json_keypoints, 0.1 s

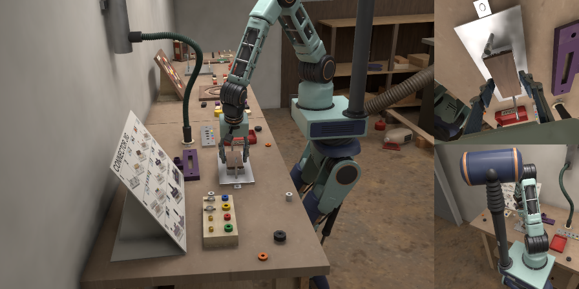R 367 187 910, 0 -35 -94, 100 -1 0, 64. Base. Camera 438 1419 1503, -1 -92 -40, -100 3 -5
{"arm": {"points": [366.9, 228.3, 1022.7, 324.7, 187.4, 909.9, 408.7, 186.3, 910.2]}, "base": [0.0, 0.0, 0.000]}

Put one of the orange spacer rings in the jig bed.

{"arm": {"points": [366.9, 228.3, 1032.7, 324.8, 187.5, 919.9, 408.8, 186.4, 920.2]}, "base": [-0.2, -0.3, 0.000]}
